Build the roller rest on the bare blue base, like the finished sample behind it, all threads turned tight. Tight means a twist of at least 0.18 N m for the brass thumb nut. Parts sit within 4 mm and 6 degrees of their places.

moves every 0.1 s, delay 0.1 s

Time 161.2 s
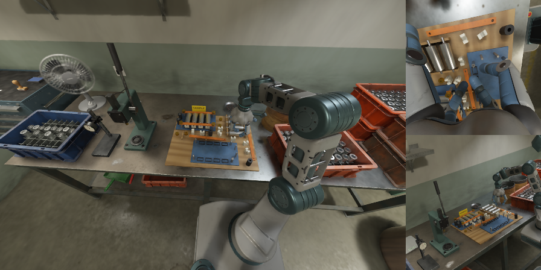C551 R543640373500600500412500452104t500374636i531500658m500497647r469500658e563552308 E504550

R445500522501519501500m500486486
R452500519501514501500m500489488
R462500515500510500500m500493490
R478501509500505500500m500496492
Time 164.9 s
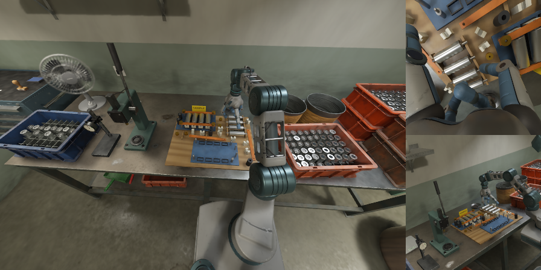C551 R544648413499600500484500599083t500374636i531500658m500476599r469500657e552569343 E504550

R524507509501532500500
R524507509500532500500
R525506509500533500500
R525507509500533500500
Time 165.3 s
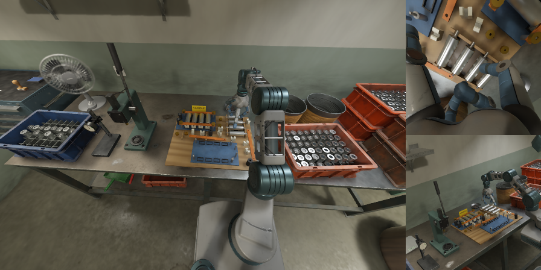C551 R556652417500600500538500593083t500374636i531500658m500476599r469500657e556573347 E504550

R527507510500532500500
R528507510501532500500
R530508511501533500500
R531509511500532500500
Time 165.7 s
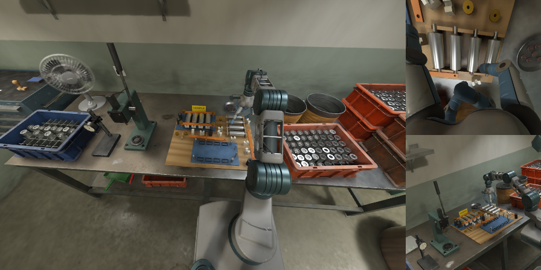C551 R568655421500600500577500564083t500374636i531500658m500476599r469500657e561579351 E504550

R529516511500529500500
R523521509500524500500
R513516505501514500500
R504507502
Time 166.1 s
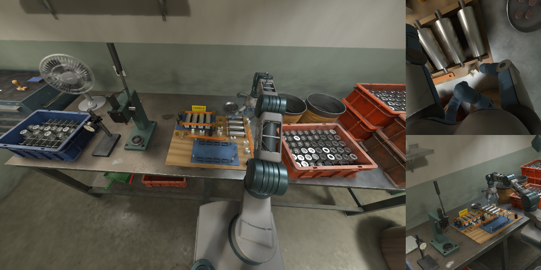C551 R578661425499600500595501532083t500374636i531500658m500476599r469500657e564587355 E504550

R500501501
R500501500
hold
hold
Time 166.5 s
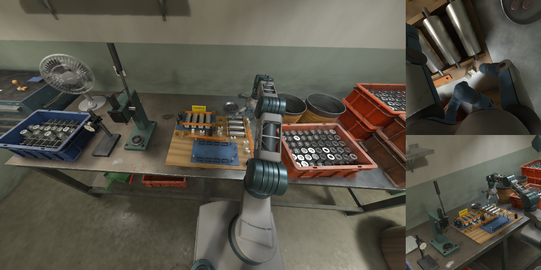C551 R579663426500600500596500528083t500374636i531500658m500476599r469500657e565588355 E504550

hold
R501508496499500499500
R501515492
R501517494
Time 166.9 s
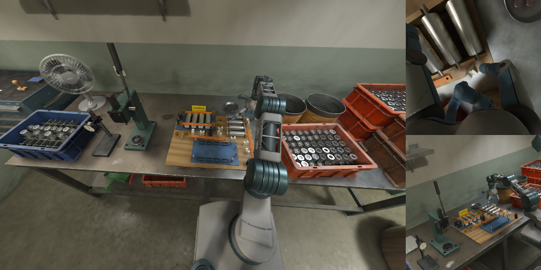C551 R580666424500600500596500528083t500374636i531500658m500476599r469500657e565587355 E504550

R501514498
R501508500
R500503499
hold
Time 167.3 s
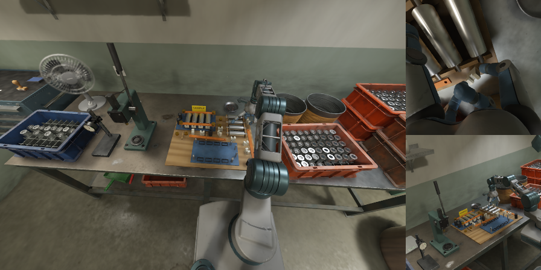C551 R580670424500600500596500528083t500374636i531500658m500476599r469500657e565587355 E504550

hold
Ri490500500r509500501
hold
Ri490500499r510500500
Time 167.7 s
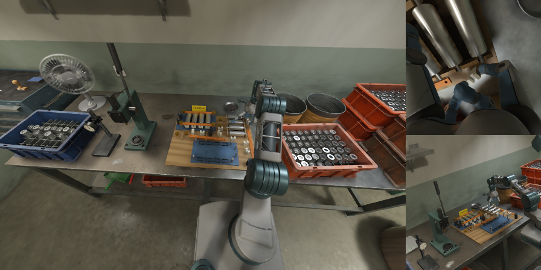C551 R580670423500600500596500528083t500374636i527500658m500476599r473500658e565587355 E504550

Ri488500497r513500497
Ri487500496r514500495
Ri487500496r514500495
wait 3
R500487500500498500500
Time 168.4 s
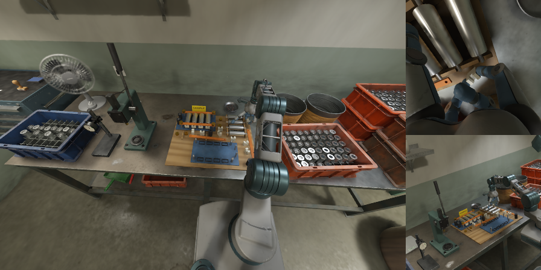C551 R580670424500600500596500528083t500374636i522500659m500476599r478500659e565587355 E504550

R497473498500496500500e502489494
R486465488500490500500
R474467477500484501500
R461479469500479500500
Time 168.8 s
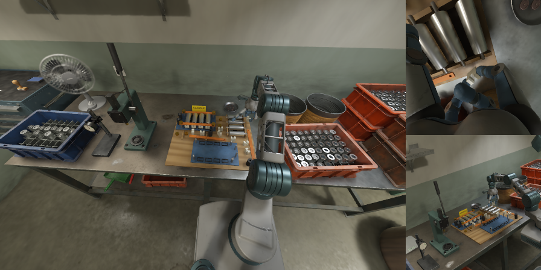C551 R576659420500600500592500538083t500374636i522500659m500476599r478500659e563576349 E504550

R455492464499476500500
R454499462499474500500
R454500461499472501500
R453500461499471501500
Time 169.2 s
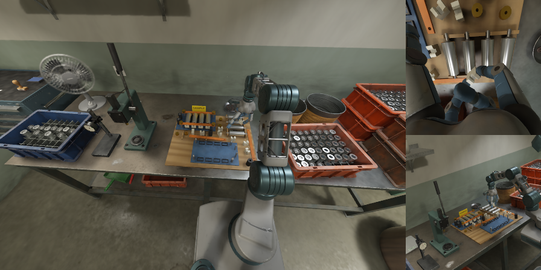C551 R560655407501600500576499565083t500374636i522500659m500476599r478500659e557565339 E504550

R453500461499471500500
R453500462500472500500
R453500462500473500500
R454502462499476500500
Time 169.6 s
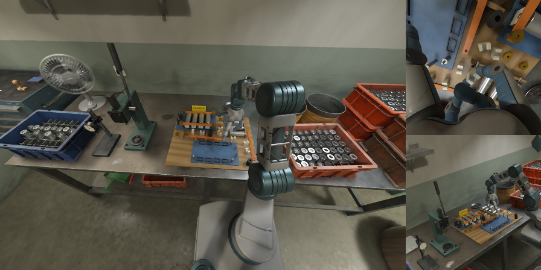C551 R540655391501600501542499591083t500374636i522500659m500476599r478500659e550556327 E504550

R457507464499479500500
R469516474499484501500
R482523485499490501500
R493518495499495501500
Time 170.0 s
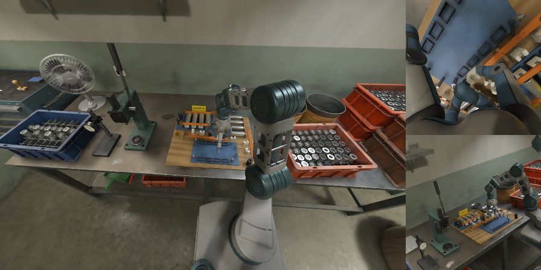C550 R522660376500600501511499599083t500374636i522500659m500476599r478500659e543554321 E504550

R498509499
R501502500500500500500
R501501500
hold
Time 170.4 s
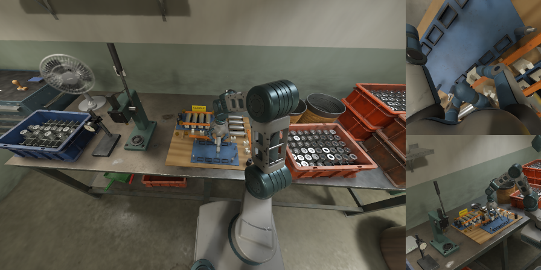C551 R521664375500600500508500600083t500374636i522500659m500476599r478500659e542554322 E504550

hold
hold
R501501499500500501500
R500502499501501502500
R501502500
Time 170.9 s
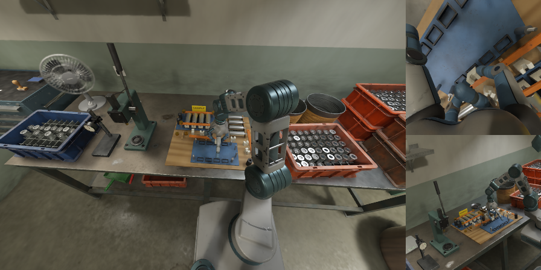C551 R521664375499600500508500600083t500374636i522500659m500476599r478500659e543554322 E504550

R500503500
R500506500
R500507500
hold
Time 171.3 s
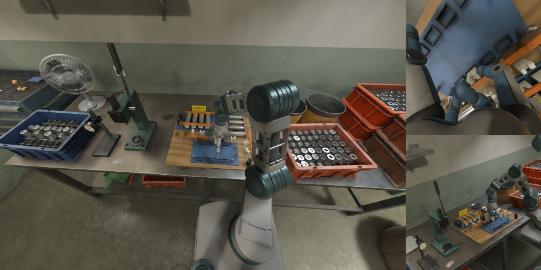C551 R521666375498600501509499600083t500374636i522500659m500476599r478500659e542555323 E504550

R500501500
hold
hold
Ri510500500r490500500
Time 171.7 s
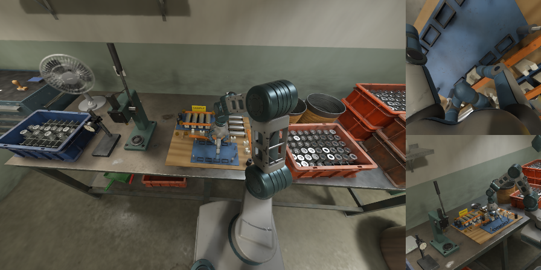C551 R521667375498600501509499600083t500374636i522500659m500476599r478500659e542555323 E504550

Ri508500499r492500499
Ri508500499r492500499
Ri506500499r494500499
Ri502500500r498500500
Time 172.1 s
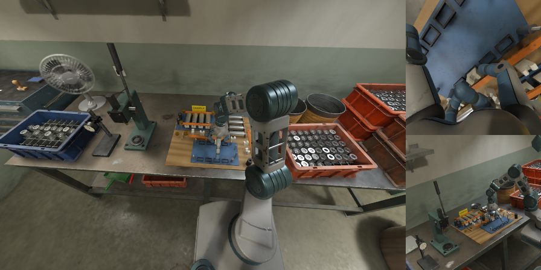C551 R521667375498600501509499600083t500374636i529500659m500476599r471500658e542555323 E504550

Ri500500499
Rr501500500
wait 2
R501488500500502500500r500500499
R504476500500506500500
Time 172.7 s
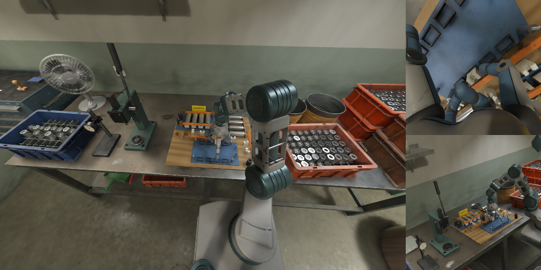C551 R521665375498600501510499600083t500374636i530500657m500476599r470500658e543554322 E504550

R515471500499515500500
R527473501499523500500
R536482502499528500500
R539493502499530500500
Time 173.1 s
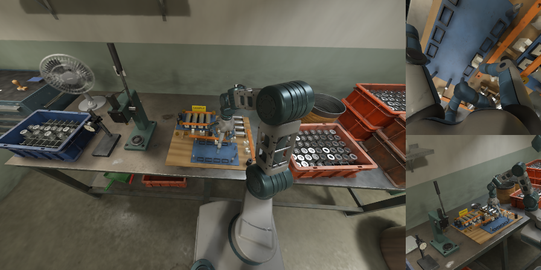C551 R529655375498600501534500594083t500374636i530500657m500476599r469500657e547552317 E504550

R538499502499531500500
R537500502499531499500
R537500502499530499500e515501499
R538501502499530499500
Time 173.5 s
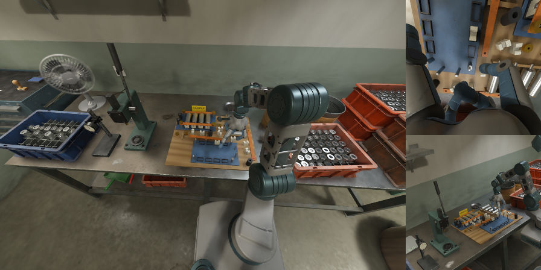C551 R545654376499600500572501569083t500374636i530500657m500476599r469500657e553551315 E504550

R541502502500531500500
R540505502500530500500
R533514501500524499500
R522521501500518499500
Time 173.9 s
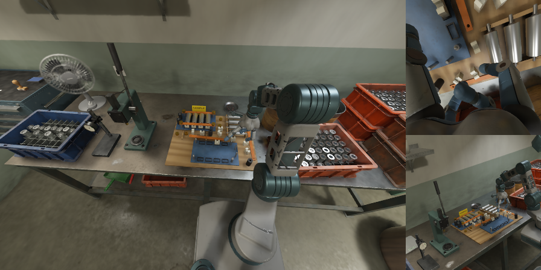C551 R563657377499600500596501528083t500374636i530500657m500476599r469500657e560552317 E504550

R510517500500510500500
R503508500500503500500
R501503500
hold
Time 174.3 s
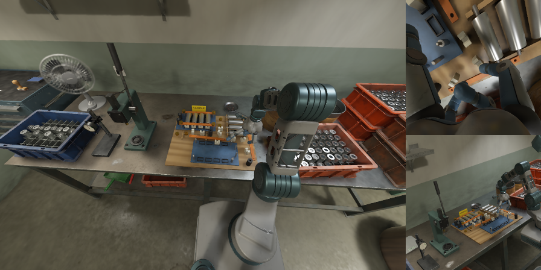C551 R566662377499600499598501520083t500374636i530500657m500476599r469500657e562553320 E504550

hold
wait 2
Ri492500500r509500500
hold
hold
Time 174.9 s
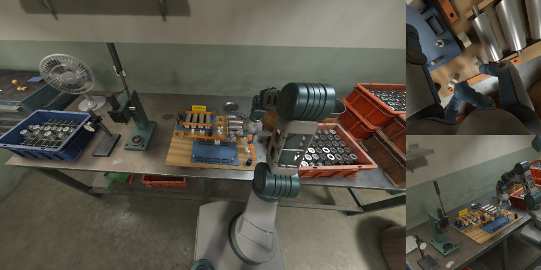C551 R566662377499600500598501520083t500374636i527500657m500476599r473500657e562553320 E504550

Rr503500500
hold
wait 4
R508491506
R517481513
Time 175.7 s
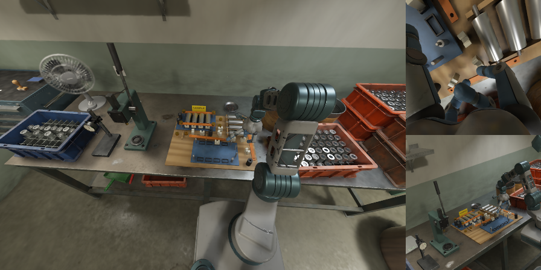C551 R566662377499600500598501520083t500374636i522500657m500476599r478500657e562553320 E504550

R524480518
R525485519500500499500
R516494512
R506500504
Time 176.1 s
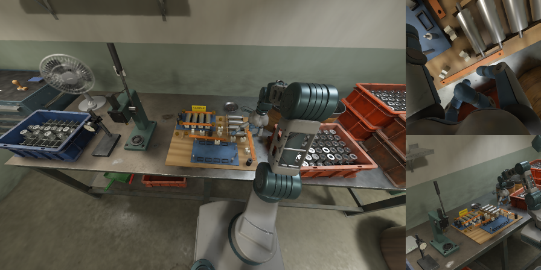C551 R576654384500600500598500520083t500374636i522500657m500476599r478500657e565555322 E504550

R501502500
hold
R499501500
hold
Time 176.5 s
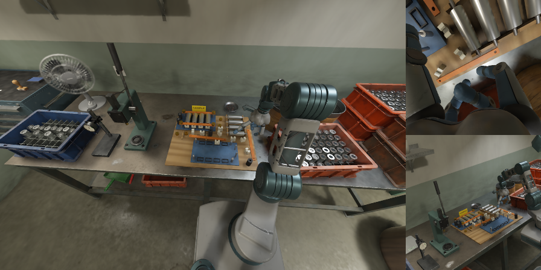C551 R576655385500600500598500520083t500374636i522500657m500476599r478500657e565555322 E504550

hold
R500500500
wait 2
R496501491500488500500
R491502482500475500500
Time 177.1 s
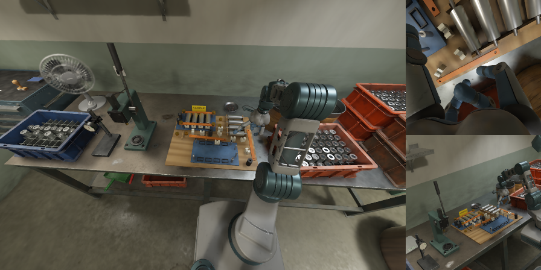C551 R576655384500600500598500522083t500374636i522500657m500476599r478500657e565554321 E504550

R490502479501469500500
R491501481500467500500
R491501483500466500500
R492501484500466501500
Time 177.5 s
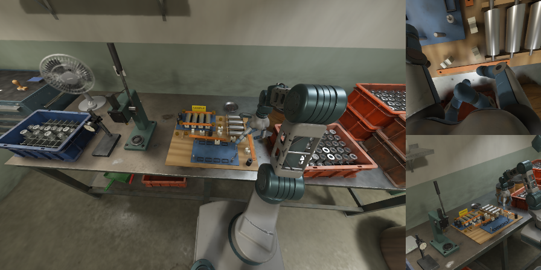C551 R572656376501600500577499563083t500374636i522500657m500476599r478500657e565552314 E504550

R492502484499466501500
R493502485499467500500
R492502485500466500500
R492501484500466500500
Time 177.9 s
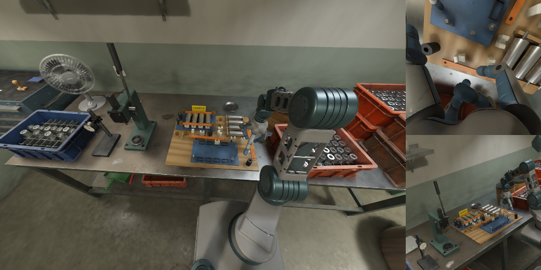C551 R569657370500600500543500590083t500374636i522500657m500476599r478500657e565551310 E504550

R492501483500466500500
R492503484500467500500
R492508484500467500500
R493513486500470500500
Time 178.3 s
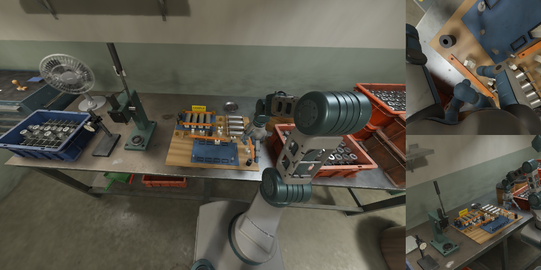C551 R565657363500600501494499600083t500374636i522500657m500476599r478500657e566550304 E504550

R496512491500481500500
R498507497
hold
R500501500
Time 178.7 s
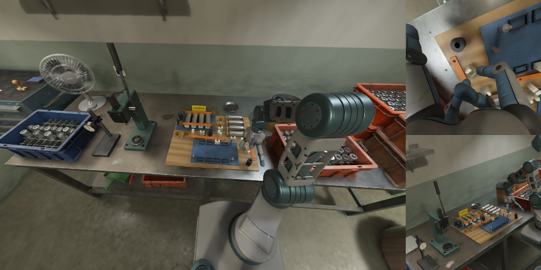C551 R563662359500600501465499594084t500374636i522500657m500476599r478500657e566550304 E504550

hold
hold
hold
R504508502499500500500
R507516503499501500500
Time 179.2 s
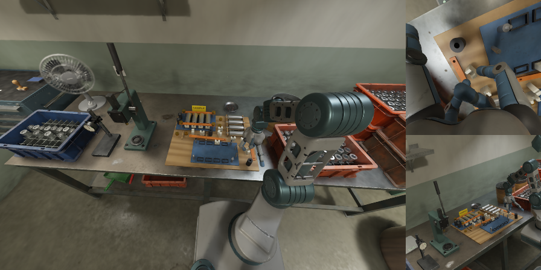C551 R563662359500600501465499594084t500374636i522500657m500476599r478500657e566550304 E504550

R506517503499501500500
R502513501
R499507500
hold
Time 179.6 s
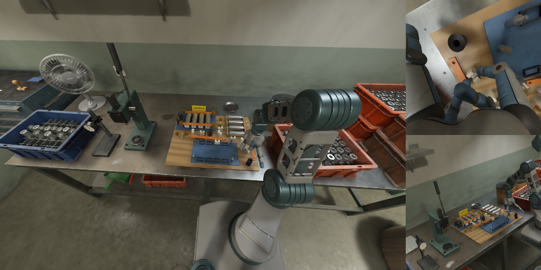C551 R565669360500600499466501594084t500374636i522500657m500476599r478500657e567552311 E504550

R500500500
hold
Ri492500500r508500500
Ri488500497r512500497
Ri487500497r513500497
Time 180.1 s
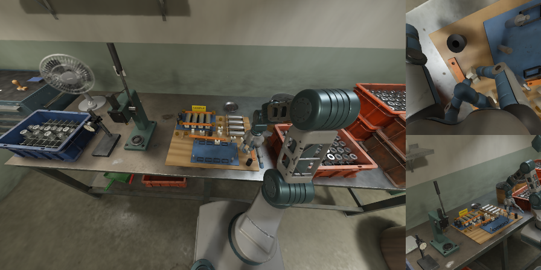C551 R565669360500600499466500594084t500374636i519500658m500476599r481500658e567552311 E504550

Ri486500495r514500495
Ri485500493r515500493
Ri485500492r515500492
hold
Ri485500492
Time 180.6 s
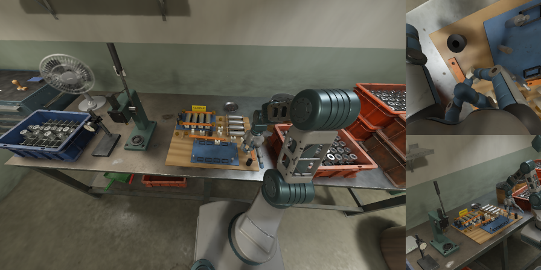C551 R565669360500600499466500594084t500374636i514500657m500476599r486500657e567552311 E504550

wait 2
R500485500
R500469500e504494477
R498453500500497500500e504492469
R494448502500493500500e501493471
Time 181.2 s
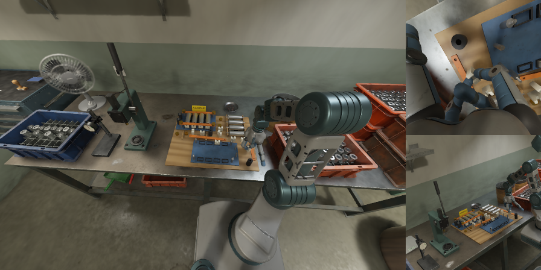C551 R565660360500600500466500594084t500374636i514500657m500476599r486500657e567550306 E504550

R479463509500481500500
R464484515499469500500
R459497518499463500500
R461500517500462500500
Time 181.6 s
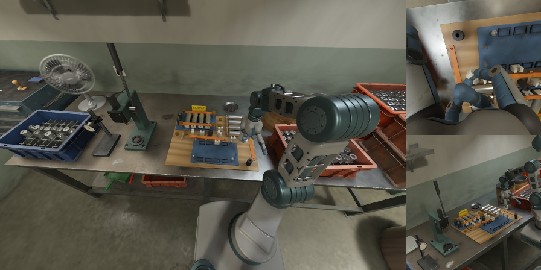C551 R555648365500600499437500578084t500374636i514500657m500476599r486500657e566549300 E504550

R464500515501462500500
R464503515501462500500
R465513515500463500500
R469525513500467500500
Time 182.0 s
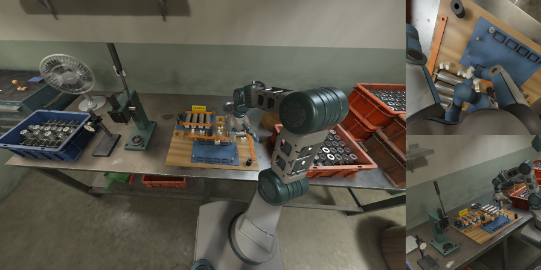C551 R539649371500600500405500532084t500374636i514500657m500476599r486500657e559550309 E504550

R481533508500480500500
R494534503
R500523499
R501510499
